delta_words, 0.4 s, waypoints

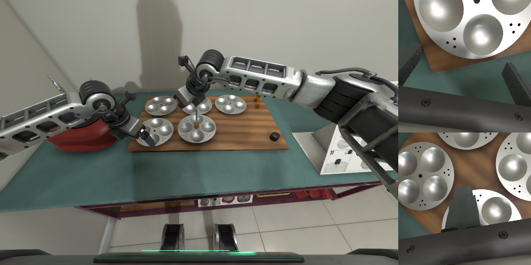R -65 319 406, -44 83 35, 62 0 79, 0. L -223 392 300, 8 98 16, 90 0 -43, 110. Base. Head 0 50. Camera 453, 0 77 64, 100 0 0

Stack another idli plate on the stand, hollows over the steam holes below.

R left 56 down 50 away 37 tipnear 5 ccw 3 tipright 6 open 1 L down 6 tipaway 0 B500500500
